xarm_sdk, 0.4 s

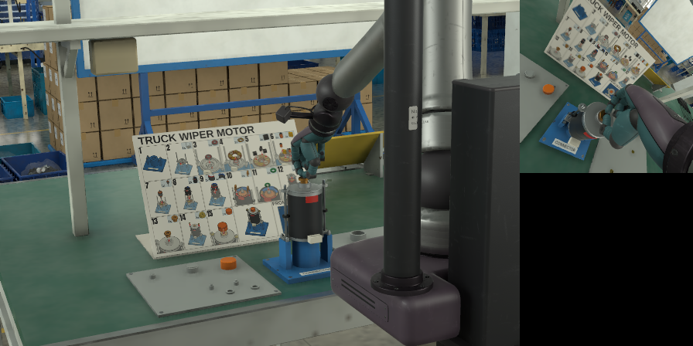R 563 15 195, 3 0 -100, 100 0 3, 0, tips 17 39 104, 19 56 106, 7 43 74, -10 40 66, -21 39 60. Base. Camera -1074 771 662, 90 -36 -24, -38 -93 -3
arm.set_servo_cartesian([562.9, 14.9, 195.2, 178.3, 0.3, 90.0])
arm.set_gripper_position(0)
arm.move_thumb(17.5, 38.6, 104.2)
arm.move_index(18.8, 55.8, 106.4)
arm.move_middle(6.6, 43.4, 74.4)
arm.move_ring(-9.8, 40.0, 66.2)
arm.move_little(-21.3, 38.9, 59.7)
base.move(0.0, 0.0, 0.0)

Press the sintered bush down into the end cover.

arm.set_servo_cartesian([559.3, 13.9, 176.5, 179.0, 0.4, 89.9])
arm.move_thumb(19.1, 50.9, 98.3)
arm.move_index(21.1, 43.3, 99.4)
arm.move_middle(6.6, 43.4, 71.4)
arm.move_ring(-9.8, 40.0, 63.2)
arm.move_little(-20.3, 39.0, 56.5)
base.move(0.1, -0.2, 0.0)
